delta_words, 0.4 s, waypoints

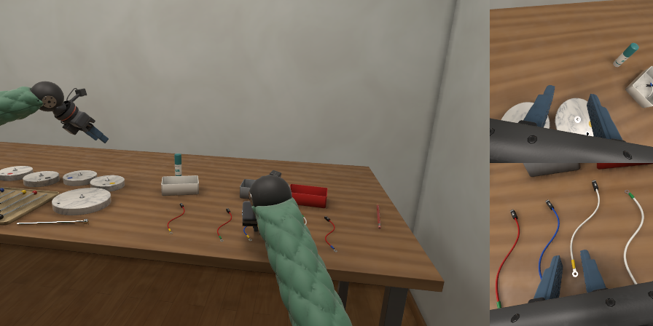R 60 415 807, 0 70 71, 100 0 0, 28. L -485 269 1142, 45 70 55, 78 0 -63, 48. Camera 432, 1 29 96, 100 -3 0

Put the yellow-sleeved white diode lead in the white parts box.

R down 2 away 1 tipaway 0 close 28 L away 1
